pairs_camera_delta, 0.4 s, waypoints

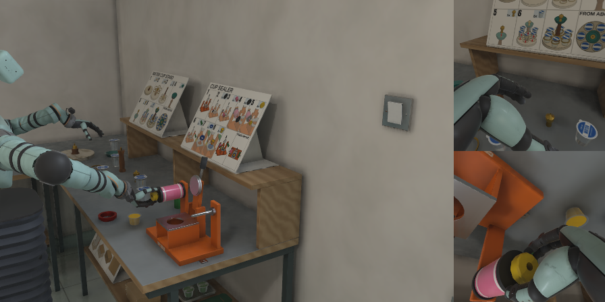R -259 159 1582, 85 -16 50, -25 71 66, 47, tips 13 9 105, 18 69 106, 4 69 106. L -596 -68 2016, 67 74 -2, -30 26 -92, 76, tips 13 5 104, 18 -83 106, 3 -84 105. Base. Camera 731, 0 -96 -27

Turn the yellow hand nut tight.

R: position x=-2 y=+3 z=+0 rotation rx=-44.0 ry=+6.9 rz=-24.5 grip=-1 thumb thumb_x=+0 thumb_y=+1 thumb_z=+0 index index_x=+0 index_y=-1 index_z=+0 middle middle_x=+0 middle_y=-1 middle_z=+0 | L: position x=+0 y=-1 z=-1 rotation rx=+0.0 ry=+0.1 rz=+0.0 grip=+1 middle middle_x=+0 middle_y=+0 middle_z=+0 | base forward=+0 left=+0 turn_left=+0.0
